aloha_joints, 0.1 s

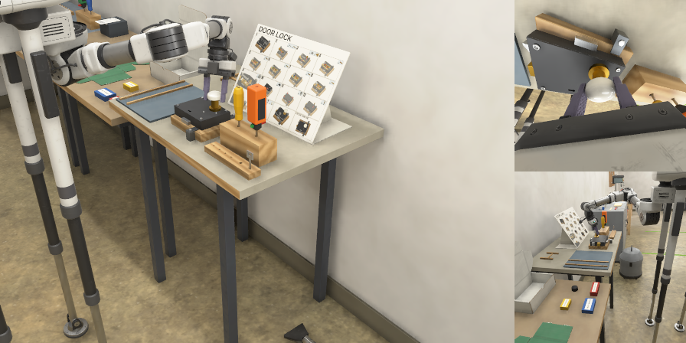R joints 68 108 -95 109 -73 98 5, 639 -145 984, -27 -18 -95, 57 -82 0, 46. Torso joints 664. Base. Camera -253 -1544 1691, 52 68 -51, 79 -61 0
[1.181, 1.881, -1.660, 1.911, -1.273, 1.719, 0.085, 0.42, 0.664, 0.000, 0.000, 0.000]

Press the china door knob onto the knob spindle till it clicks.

[1.180, 1.876, -1.668, 1.910, -1.280, 1.714, 0.084, 0.33, 0.664, 0.000, 0.000, 0.000]
